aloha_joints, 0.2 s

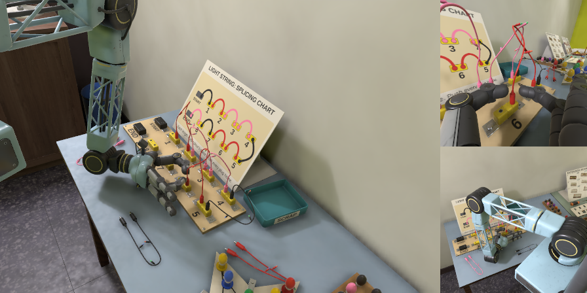R joints -9 89 5 105 -100 96 -76, 579 -149 72, 35 -94 -2, -94 -35 -3, 18, tips 0 -21 158, 30 120 161, 0 20 160, -30 120 161. Torso joints 706. Base. Camera -15 -559 751, 70 36 -61, 52 -85 9
[-0.157, 1.549, 0.086, 1.832, -1.754, 1.680, -1.326, 0.12, 0.000, -0.021, 0.158, 0.030, 0.120, 0.161, 0.000, 0.020, 0.160, -0.030, 0.120, 0.161, 0.706, 0.000, 0.000, 0.000]

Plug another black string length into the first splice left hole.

[-0.157, 1.549, 0.086, 1.832, -1.754, 1.680, -1.326, 0.12, 0.000, -0.022, 0.158, 0.030, 0.125, 0.157, 0.000, 0.020, 0.160, -0.030, 0.123, 0.158, 0.706, 0.000, 0.000, 0.000]
